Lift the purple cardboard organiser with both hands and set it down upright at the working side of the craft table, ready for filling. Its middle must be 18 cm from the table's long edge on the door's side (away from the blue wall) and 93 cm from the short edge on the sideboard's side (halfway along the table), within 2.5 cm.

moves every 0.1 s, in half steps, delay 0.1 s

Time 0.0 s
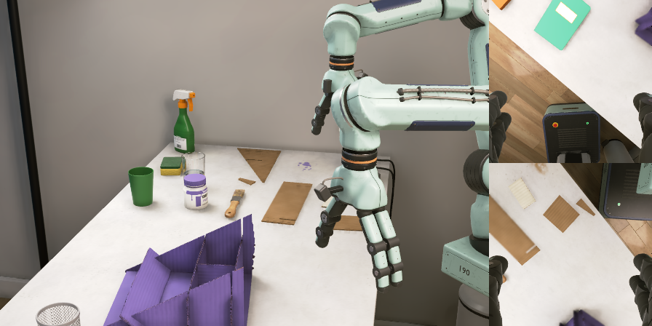C520 R559638672500600500553500415152t500408677i515590678m485590678e646560686 L548648531500600500447500585152t500592677i515409678m485409678e634594547

hold
R497500497t500504500i500497500m500497500 L497500501t500496500i500504500m500504500
R489504495499502502500t500507500i500493500m500493500 L495502503499502502500t500493500i500508500m500508500
R475508486497504501500t500510500i500490500m500490500 L490504505498504506500t500490500i500510500m500510500
R462510480497508501500t500510500i500489500m500489500 L486504510497508510500t500489500i500510500m500510500
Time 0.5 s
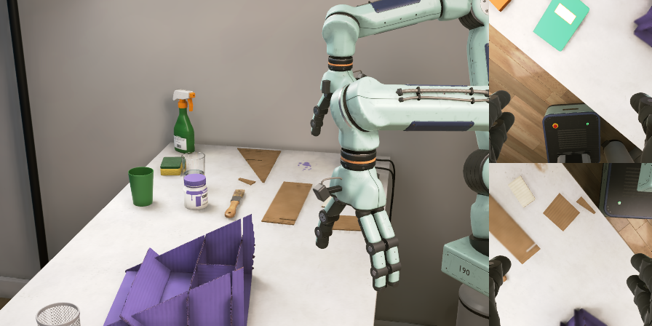C520 R556639671499600499552500414145t500415677i515583679m485583679e644560686 L547648531498600499448500586146t500585677i515417678m485417678e634594547

R450514472497510503500t500509500i500489500m500489500 L480504517498510514500t500490500i500510500m500510500
R441516467494510505500t500508500i500489500m500489500 L475506520497510516500t500492500i500511500m500511500
R438516464494510505500t500506499i500490499m500490499 L475506520497510516500t500494500i500511500m500511500
R434514463494512506500t500506499i500490499m500490499 L473506519495512515500t500495500i500511500m500511500
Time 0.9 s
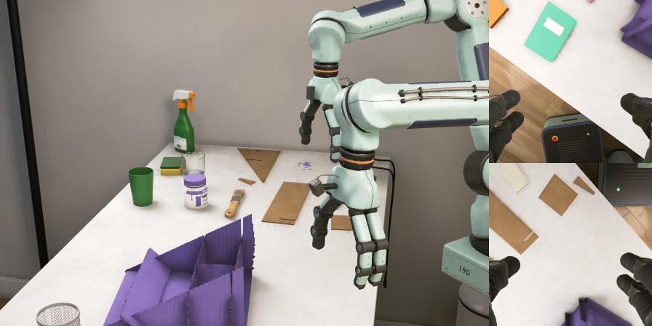C520 R543642663497600496544498410119t500427677i515568678m485568678e633562684 L541649535487599497456496590119t500573677i515432678m485432678e638589549

R435514461494512506500t500506500i500489500m500489500 L473504519495512515500t500494500i500511500m500511500
R437512461494512506500t500507500i500489500m500489500 L475504520497512516500t500493500i500511500m500511500
R436514463494512505500t500508500i500488500m500488500 L475506520497512518500t500492500i500511500m500511500
R436512463494512506500t500509500i500488500m500488500 L475506520497512518500t500492500i500511500m500511500
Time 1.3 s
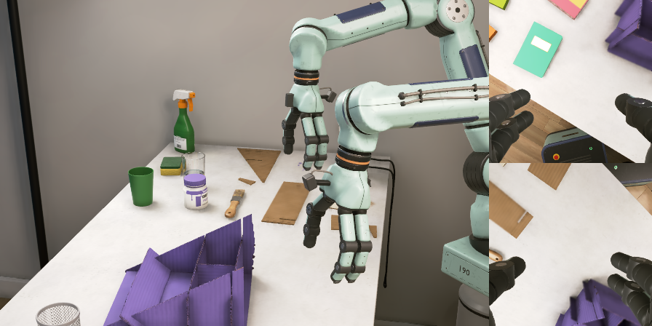C520 R529645655494599492536495407097t500435677i515555678m485555678e621564681 L535651539475597496465495593098t500565677i515444678m485444678e641586550

R436512463494512506500t500509500i500488500m500488500 L475504521497512516500t500491500i500512500m500512500
R434512463494512506500t500509500i500488500m500488500 L475504520497512516500t500491500i500512500m500512500
R435514461494512505500t500509500i500488500m500488500 L475506520497512516500t500491500i500512500m500512500
R435512461494512506500t500509500i500495500m500495500 L475506520495512515500t500491500i500505500m500505500
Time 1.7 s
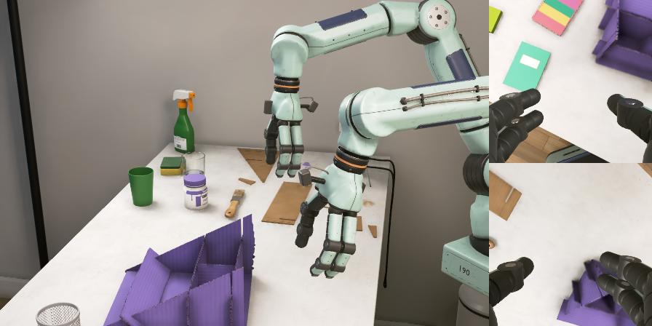C520 R517647647490599489529493404076t500444677i515543678m485543678e609568677 L530652543465594496473494596077t500556677i515456678m485456678e643584551

R437512461494510506500t500509500i500495500m500495500 L473506519495512517500t500491500i500505500m500505500
R436514463494510506500t500510500i500496500m500496500 L473506519497512518500t500490500i500504500m500504500
R436514463494512505500t500511500 L476506518497512516500t500489500
R436516463494512505500t500503500i500497500m500497500 L474508517497512516500t500499499
